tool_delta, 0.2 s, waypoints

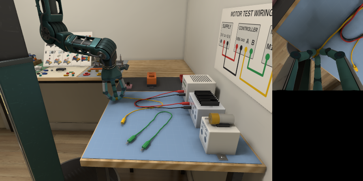R -104 338 732, 12 99 -2, 20 -4 -98, 12, tips 0 -14 152, 13 8 151, -12 7 151. Base. Camera 364, -1 39 92, 100 3 0

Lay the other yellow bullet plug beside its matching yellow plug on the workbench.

R495510496491511457488t500505498i498495498m500498500 B500500500
